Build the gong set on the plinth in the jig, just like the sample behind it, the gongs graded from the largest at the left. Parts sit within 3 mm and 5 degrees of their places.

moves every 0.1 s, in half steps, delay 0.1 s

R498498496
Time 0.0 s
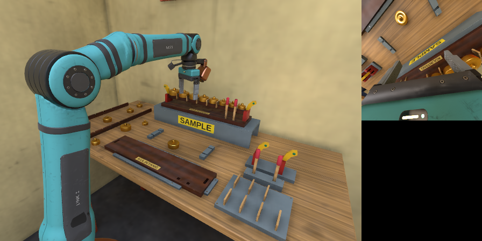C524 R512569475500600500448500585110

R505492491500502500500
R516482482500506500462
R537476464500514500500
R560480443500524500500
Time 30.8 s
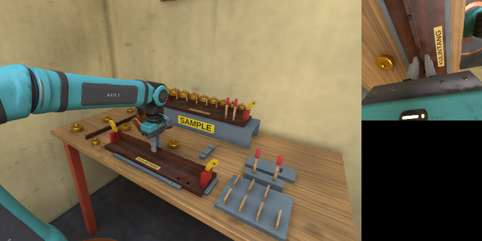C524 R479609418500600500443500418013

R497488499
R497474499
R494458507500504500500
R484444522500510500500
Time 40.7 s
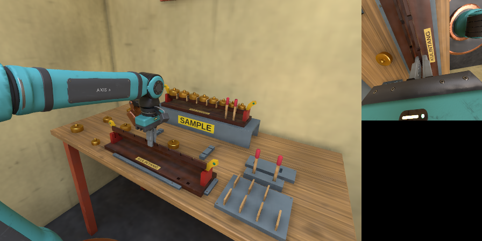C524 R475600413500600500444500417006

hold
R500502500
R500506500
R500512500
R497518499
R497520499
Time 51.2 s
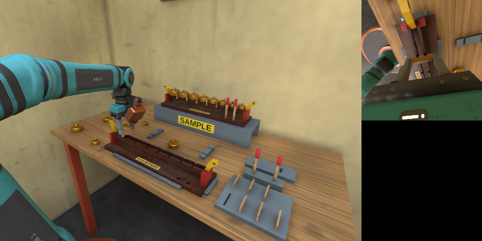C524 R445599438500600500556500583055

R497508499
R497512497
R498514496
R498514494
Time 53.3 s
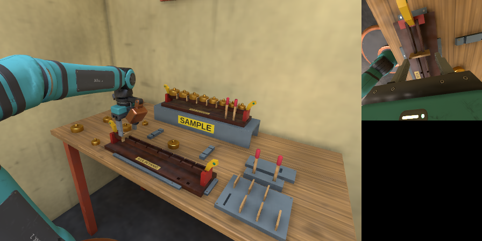C524 R449598438500600500556500583066

R619470492
R632480487
R636484482
R638490475
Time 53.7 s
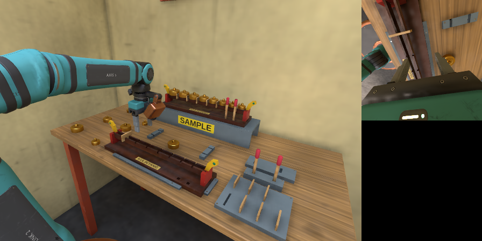C524 R469594436499600500556501583066

R637492469
R634496462
R632498454
R630500448
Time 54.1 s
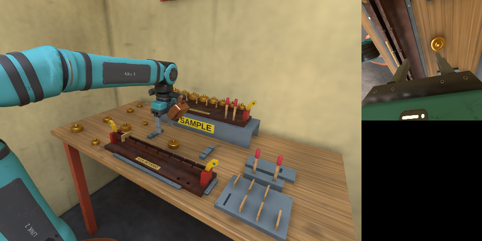C524 R492593431499600500556500583066

R627502441
R624504433
R619506427
R616508421
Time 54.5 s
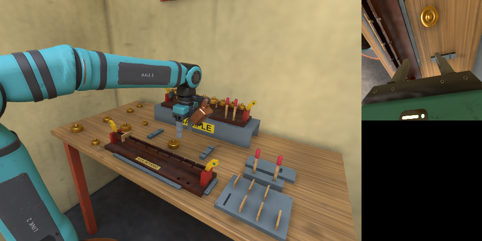C524 R512594421499600501556500583066

R611512415
R607514410
R601516406
R597518401
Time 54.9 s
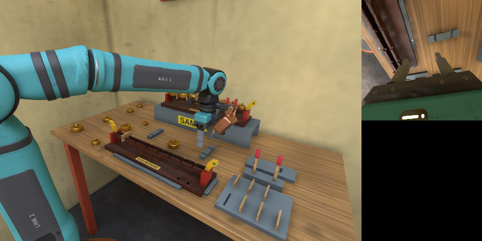C524 R531596407499600501556500583066

R591524398
R587530393
R576536398
R565542409
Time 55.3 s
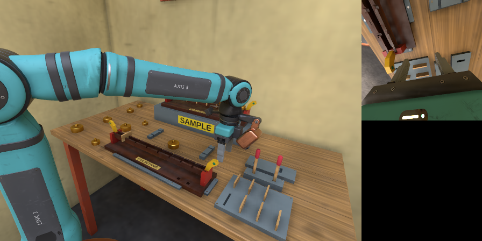C524 R545601390499600501556500583066

R546546430
R528546455
R512538477
hold
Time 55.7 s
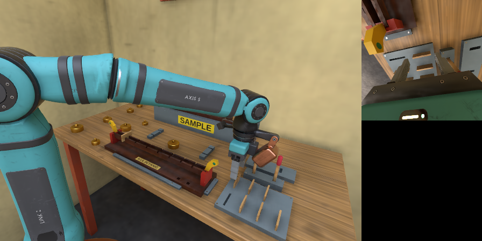C524 R552608381499600500556500583066

R500510496499502498500
R499500498
hold
hold
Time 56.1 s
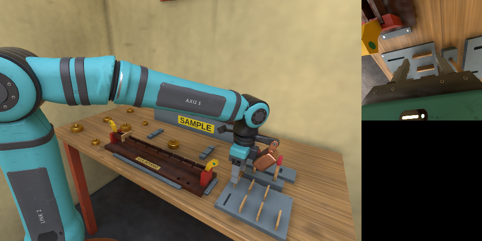C524 R552610381500600500557500582066

R498506501
R497516499
R497526499
R499530498
R500526500
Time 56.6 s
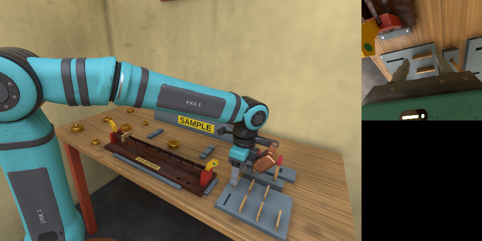C524 R552612381500600500557500582066

R498522501
hold
hold
hold
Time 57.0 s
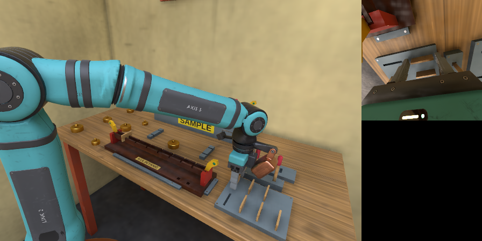C524 R552617381500600500557500582066

R497498499500500500460
R497498499500500500460
R499498498500500500460
R499498498500500500490
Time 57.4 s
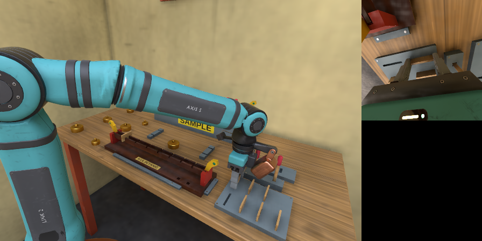C524 R552617381500600500557500582055

R499496498500500500490
R497480499500500500490
R496462502
R487438516
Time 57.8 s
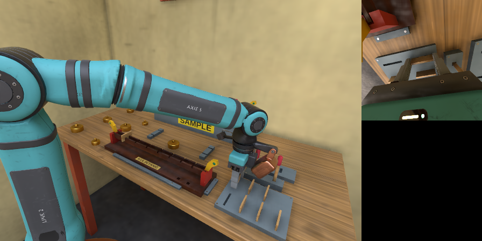C524 R552614381500600500557500582055

R476424536
R457424567
R440430589
R423440603
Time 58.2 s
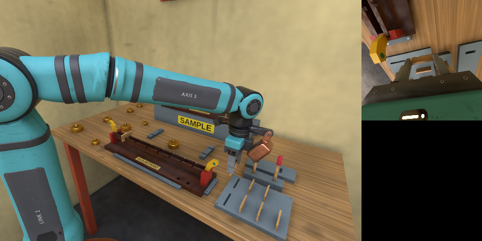C524 R548604388500600500557500582055

R413450607
R404460605
R396468602
R386474595
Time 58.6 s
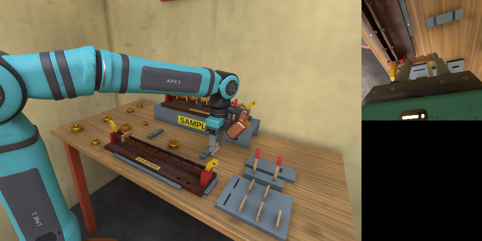C524 R531595407501600499557500582055

R381478587
R375482578
R368484568
R364490559
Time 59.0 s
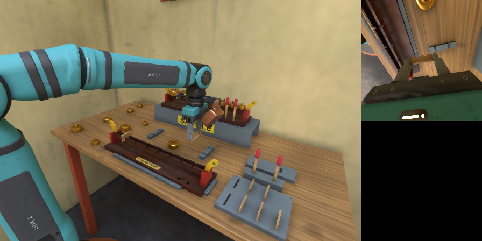C524 R511592421501600499557500582055

R359492548
R355498539
R353500529
R350506517
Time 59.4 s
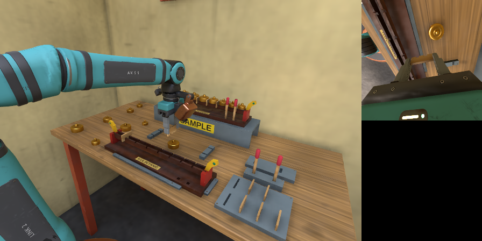C524 R488592428501600500557500582055

R353510509
R363516501
R380522495
R412530492
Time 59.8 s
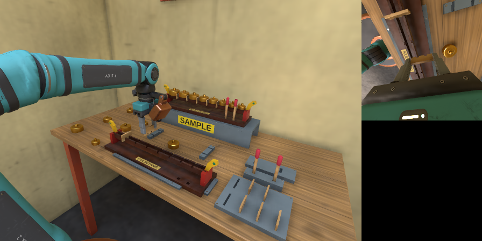C524 R465594429501600500557500582055

R443536494
R472528497
R488516498500500500500
R495504498
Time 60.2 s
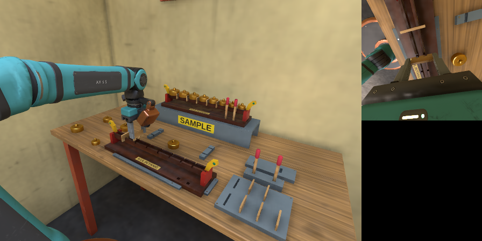C524 R459599429500600500557500582055

hold
hold
hold
R499504498
R497508499
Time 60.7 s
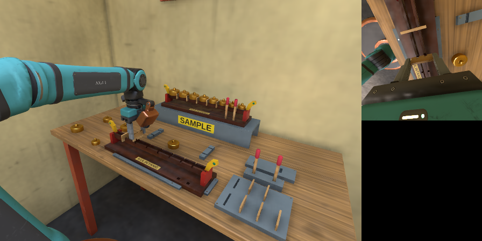C524 R458599429500600500557500582055

R497512499
R497512497
R496514495
R496514495
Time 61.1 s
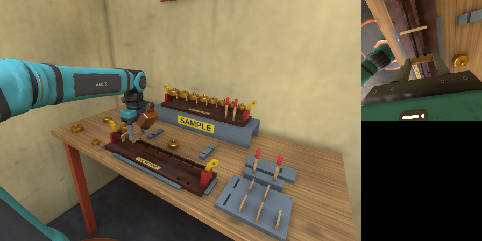C524 R458601429500600500557500582055

R498518494
R498520496
hold
hold
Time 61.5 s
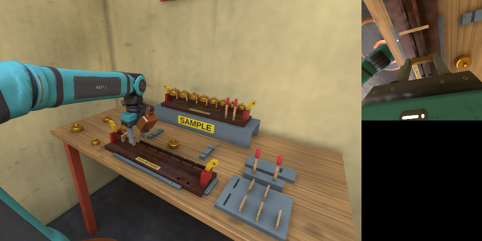C524 R458604428500600500557500582055

hold
hold
hold
R497500499500500500511
hold
